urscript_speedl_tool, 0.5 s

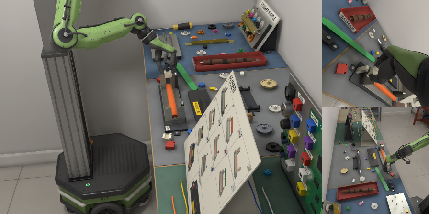R -18 763 1475, 3 94 -35, 100 0 7, 13, tips 14 28 124, 15 65 125, 7 45 62, -10 43 55. Base. Camera 843, -3 53 85, 100 6 0

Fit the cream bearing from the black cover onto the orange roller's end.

speedl(in_tool([0.020, -0.002, 0.052, 0.00, 0.00, 0.00]), a=5)
rq_move(255)
set_thumb([0.000, 0.000, 0.000])
set_index([0.000, 0.000, 0.000])
set_middle([0.000, 0.000, 0.000])
set_ring([0.000, 0.000, 0.000])
set_base([0.000, 0.000, 0.000])
